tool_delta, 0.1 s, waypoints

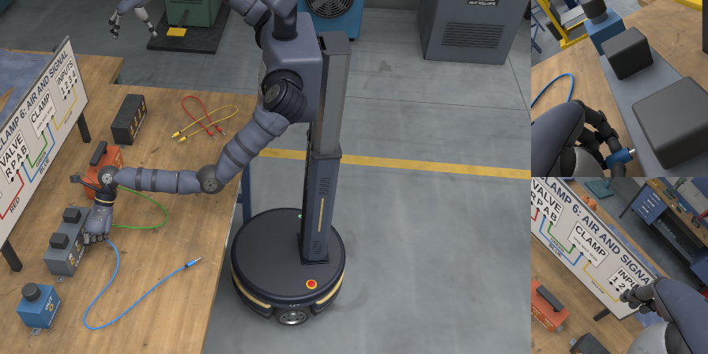R -399 836 1424, 0 100 0, -100 0 -8, 96, tips 15 -12 123, 21 106 124, 4 106 125, -13 107 122, -28 104 102. L -550 1333 1023, -23 97 3, 12 0 99, 1, tips 16 -35 105, 19 -57 107, 7 -45 63, -10 -43 56, -22 -42 51. Base. Camera 1366, 0 72 70, 100 0 0

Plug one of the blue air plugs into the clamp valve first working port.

R500505502500500500500 L523505505500501501499t504484492i502515490m500501500r500500500l501500500 B500500500
